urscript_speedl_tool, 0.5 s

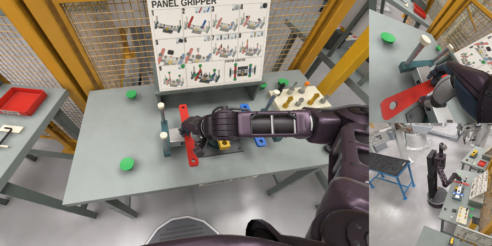R 18 501 288, -1 100 1, -68 -1 74, 39, tips 13 11 104, 20 66 105, 5 60 103, -8 34 55, -18 32 50. Base. Head -8 55. Camera 604, 0 82 58, 100 0 0

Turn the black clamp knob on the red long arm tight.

speedl(in_tool([-0.057, 0.061, 0.001, 0.00, 0.00, 0.00]), a=5)
rq_move(105)
set_thumb([0.000, 0.000, 0.000])
set_index([-0.001, 0.003, 0.000])
set_middle([0.000, 0.009, 0.001])
set_ring([0.000, 0.000, 0.000])
set_little([0.000, 0.000, 0.000])
set_base([-0.001, 0.000, 0.002])
set_head([0.00, 0.00])
